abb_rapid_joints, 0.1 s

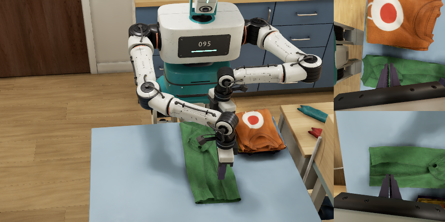R joints 80 2 -79 58 77 -92 -28, 546 7 873, 0 3 -100, -99 12 0, 4. L joints 93 23 -97 122 88 -82 26, 318 41 886, 0 -3 -100, 95 30 0, 6. Torso joints 344. Base. Camera 1487 -335 2037, -74 11 -66, 13 99 2
T_ROB_R: MoveAbsJ [80.0,2.3,-79.1,58.4,76.8,-92.2,-28.3], vmax, fine, tool0;
T_ROB_R: g_MoveTo 4.0;
T_ROB_L: MoveAbsJ [92.5,23.3,-97.1,122.1,88.3,-82.2,26.4], vmax, fine, tool0;
T_ROB_L: g_MoveTo 6.0;
Set_torso [344.1];
Set_base [0.0,0.0,0.0];

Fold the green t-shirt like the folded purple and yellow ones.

T_ROB_R: MoveAbsJ [79.7,6.0,-78.2,60.6,77.0,-91.8,-31.0], vmax, fine, tool0;
T_ROB_R: g_MoveTo 17.0;
T_ROB_L: MoveAbsJ [93.2,25.7,-96.6,119.6,89.6,-82.1,18.9], vmax, fine, tool0;
T_ROB_L: g_MoveTo 13.0;
